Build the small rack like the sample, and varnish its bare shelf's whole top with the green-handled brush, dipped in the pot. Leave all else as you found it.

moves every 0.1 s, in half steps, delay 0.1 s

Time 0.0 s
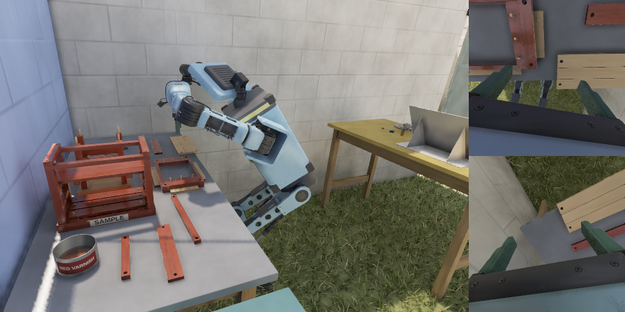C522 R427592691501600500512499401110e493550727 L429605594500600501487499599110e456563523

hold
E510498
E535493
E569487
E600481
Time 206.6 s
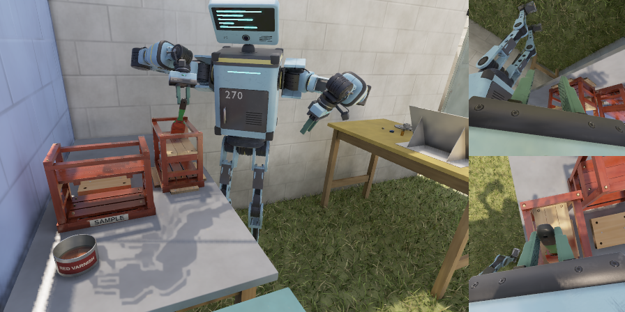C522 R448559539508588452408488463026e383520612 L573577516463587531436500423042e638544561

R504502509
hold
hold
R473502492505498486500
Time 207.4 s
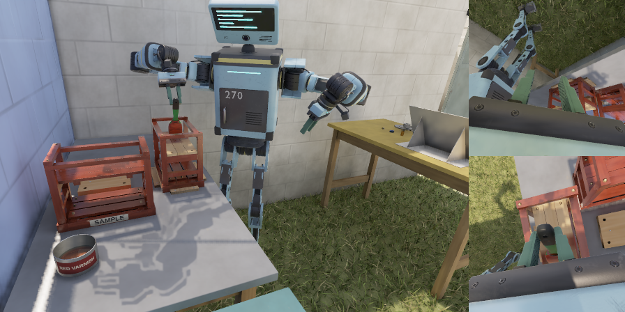C522 R438559537523587457407506463026e379524619 L573577516463587531437500423042e638544561

R465500492
R478500495500500498500
R485500499
R492500500
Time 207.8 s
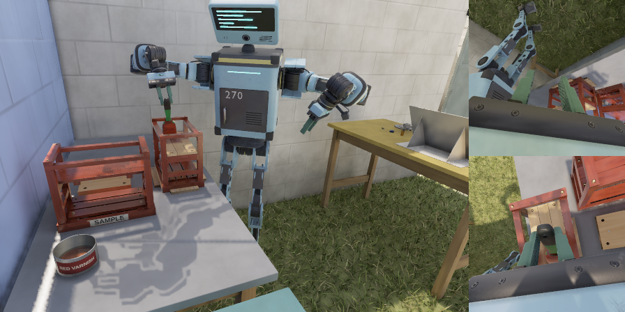C522 R432559535527586458408511462026e377527623 L573577516463587531437500423042e638544561

R500500502499500502500
R527502516495500512500
R551502531491500521500e505482495
R560500537491500521500e506478490
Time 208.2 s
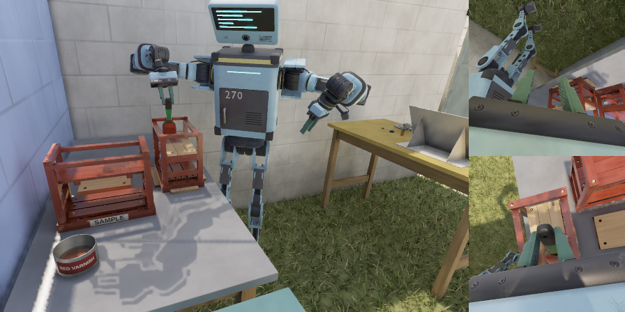C522 R434559538522587455408504462026e377527624 L573577516463587531437500423042e638544561

R558500537490500519500
R543500535493500512500
R529500528497500505500
R515500521
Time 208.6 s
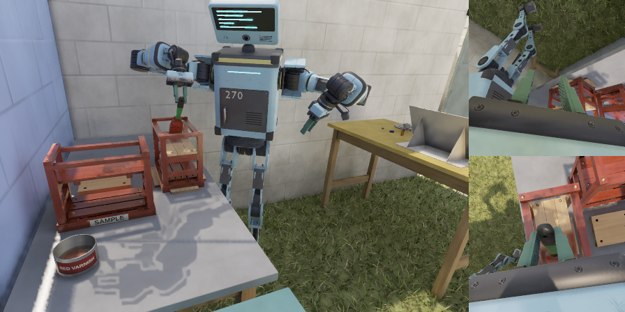C522 R445559545511586450408490462026e379523621 L573577516463587531437500423042e638544561

R508500515500500500500
R504500509
R497500503500500498500
R470502495504500489500
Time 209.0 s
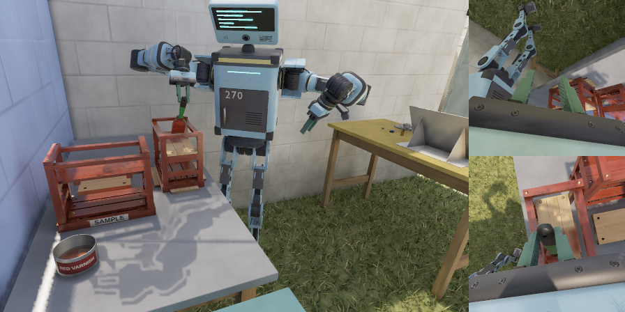C522 R446559548511586450408490462026e379522621 L573577516463587531437500423042e638544561

R443504485507500480500
R430504482507500478500
R430502484505500478500
R446500488503500487500
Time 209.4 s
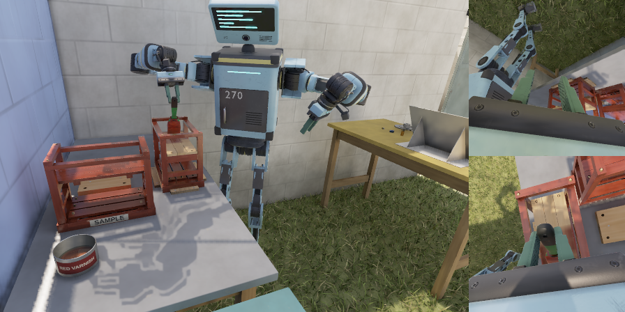C522 R435559545524586454407506462026e376526629 L573577516463587531437500423042e638544561

R462500495501500494500
R477500499
R486500501
R492500502
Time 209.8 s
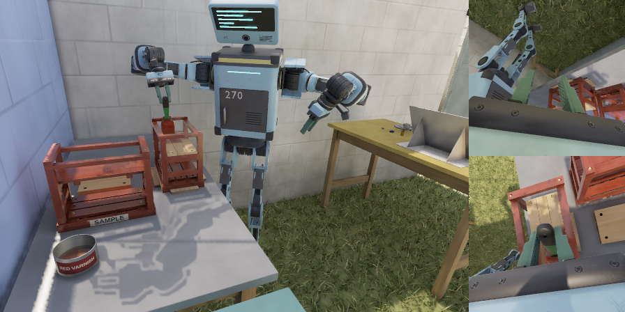C522 R428559544528585455408511462026e374529634 L573577516463587531437500423042e638544561

R499500504498500500500
R523500519494500510500
R549502533493500520500e501484498
R560502543491500523500
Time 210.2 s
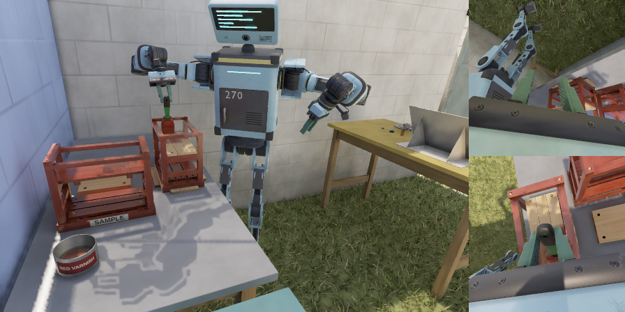C522 R430559547524585452408505462026e374529636 L573577516463587531437500423042e638544561

R556500544490500519500
R541500542493500512500
R527500537497500505500
R515502527
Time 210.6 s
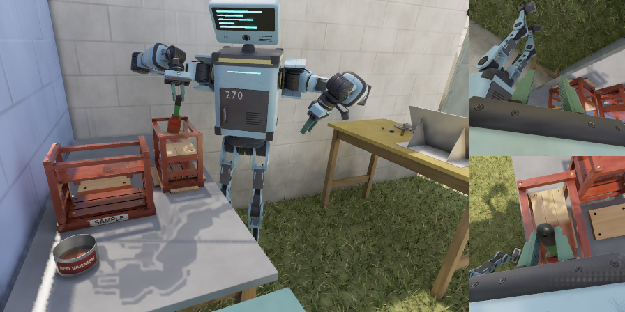C522 R440559556513584447408490462026e375526634 L573577516463587531437500423042e638544561

R507502519500500500500
R503500514
R495502505500500498500
R470502493504502489500
